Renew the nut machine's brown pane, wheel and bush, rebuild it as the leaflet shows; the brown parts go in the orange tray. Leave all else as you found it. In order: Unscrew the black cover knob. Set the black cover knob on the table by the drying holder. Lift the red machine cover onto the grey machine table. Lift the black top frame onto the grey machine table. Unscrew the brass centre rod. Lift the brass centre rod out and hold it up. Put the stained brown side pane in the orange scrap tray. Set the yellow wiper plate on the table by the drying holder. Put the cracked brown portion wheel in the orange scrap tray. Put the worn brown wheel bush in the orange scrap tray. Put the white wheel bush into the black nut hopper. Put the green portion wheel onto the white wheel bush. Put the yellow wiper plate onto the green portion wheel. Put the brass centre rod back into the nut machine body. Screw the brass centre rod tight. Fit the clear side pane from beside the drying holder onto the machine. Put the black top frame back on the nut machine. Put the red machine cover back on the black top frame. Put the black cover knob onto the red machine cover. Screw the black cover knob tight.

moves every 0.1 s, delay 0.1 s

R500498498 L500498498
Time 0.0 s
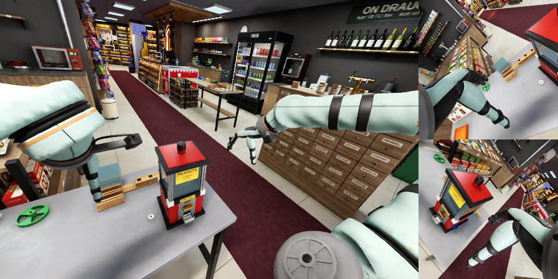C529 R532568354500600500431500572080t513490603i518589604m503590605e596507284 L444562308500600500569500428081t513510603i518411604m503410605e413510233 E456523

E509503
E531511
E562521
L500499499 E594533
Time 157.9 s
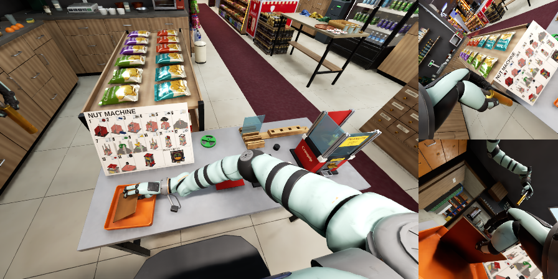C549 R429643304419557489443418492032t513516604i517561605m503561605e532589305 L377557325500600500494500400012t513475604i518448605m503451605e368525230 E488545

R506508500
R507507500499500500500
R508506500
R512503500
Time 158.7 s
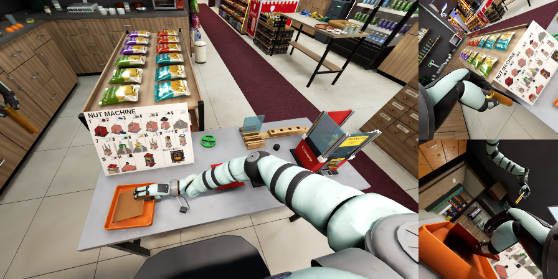C549 R437646305419558489443418493032t513516604i517561605m503561605e537591306 L377557325500600500494500400012t513475604i518448605m503451605e368525230 E488545

R517468502500500500500t500501500e525478520
R524460507500502495500t500502500
R533455512500503489500
R540455516499505484500t500501500
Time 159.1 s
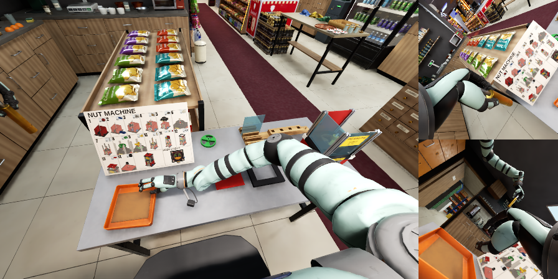C549 R447632307423563491438422495031t513517604i517561605m503561605e551582314 L377557325500600500494500400012t513475604i518448605m503451605e369525229 E488545

R543459519499506481500e549454511
R544460519499506480500e541444508
R544460518499506479500e523419508
R544461518499506478500e509403502
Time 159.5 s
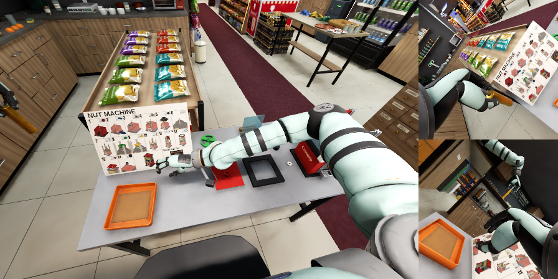C549 R466615316443582496418443503030t513518604i517561605m503561605e572561319 L377557325500600500494500400012t513475604i518448605m503451605e368524229 E488545

R543461520499507478500
R544461521499507478500
R544461521499507478500
R543463520499507479500
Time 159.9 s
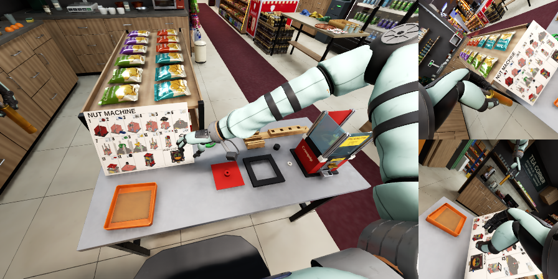C549 R486599325472596500405472512030t513518604i517561605m503561605e577522316 L377557325500600500494500400012t513475604i518448605m503451605e368525229 E488545

R539466519499506481500
R530474516499505485500
R520482511500504489500
R511490506500502493500
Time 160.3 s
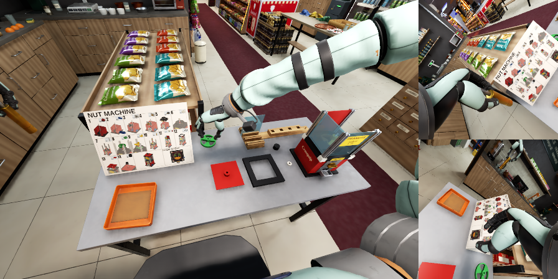C549 R501587333496600500402496520030t513518604i517561605m503561605e583505306 L377557325500600500494500400012t513475604i518448605m503451605e368525230 E488545

R504495502
hold
hold
hold
hold
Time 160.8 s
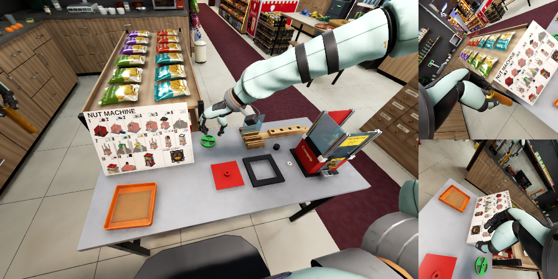C549 R503585334500600499402500522030t513518604i517561605m503561605e583503304 L377557325500600500494500400012t513475604i518448605m503451605e368525229 E488545

hold
R501500499 Lt501485496
hold
hold
hold
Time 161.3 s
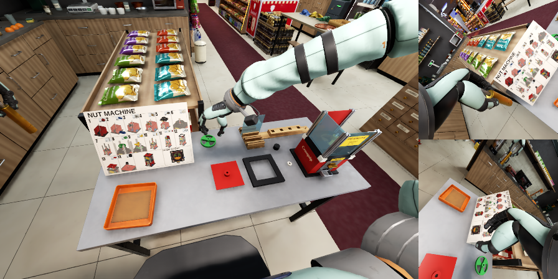C549 R503585334500600500402500522030t513518604i517561605m503561605e583503304 L377557325500600500494500400012t512475605i518448605m503451605e368525229 E488545

hold
B500497500
B500489500
B500481500
